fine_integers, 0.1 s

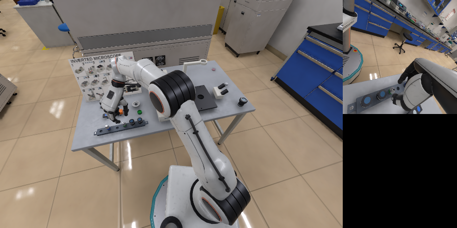R 416 492 825, 0 -1 -100, -89 45 -1, 22, tips 21 36 176, 22 96 178, 9 62 106, -14 57 94, -30 55 84. Base. Camera 15 165 1434, 59 5 -80, 9 -100 0
41581,49228,82517,16466,-26729,197,2162,2150,3624,17632,2175,9635,17830,903,6197,10562,-1379,5724,9350,-3022,5543,8440,0,0,0

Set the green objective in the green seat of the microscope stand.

40901,49762,81206,16560,-26610,90,2176,2179,3636,17632,2154,9632,17825,874,6231,10533,-1389,5742,9278,-3006,5554,8368,0,-1,2
